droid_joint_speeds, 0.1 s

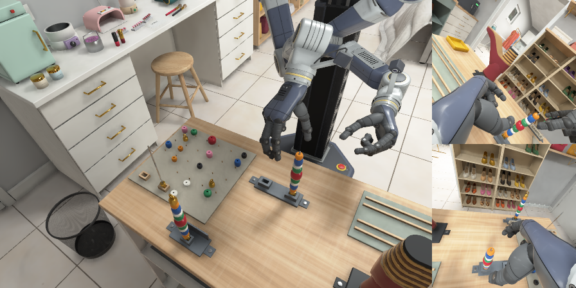R joints -50 46 16 80 -33 -86 58, 554 101 190, 16 34 -93, 91 -42 0, 83, tips 15 -1 124, 24 95 126, 6 99 125, -10 40 66, -21 39 59. L joints 87 -40 -39 119 59 -53 -5, 464 216 170, 78 -60 -18, -61 -79 0, 21, tips 15 -21 125, 15 -72 125, 6 -44 74, -10 -40 66, -22 -39 60. Torso joints 556. Base. Camera 992 237 652, -55 -45 -71, -55 83 -9

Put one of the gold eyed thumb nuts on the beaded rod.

[0.10, -0.28, 0.08, 0.48, 0.00, -0.22, -0.20, 0.34, 0.001, 0.047, 0.000, 0.000, -0.040, 0.000, 0.000, -0.045, 0.000, 0.000, 0.000, 0.000, 0.000, 0.000, 0.000, 0.04, -0.16, -0.47, -0.21, -0.26, 0.44, -0.09, 0.78, 0.000, 0.000, 0.000, 0.000, 0.000, 0.000, 0.000, 0.000, 0.000, 0.000, 0.000, 0.000, 0.000, 0.000, 0.000, 0.003, 0.000, 0.000, 0.00]
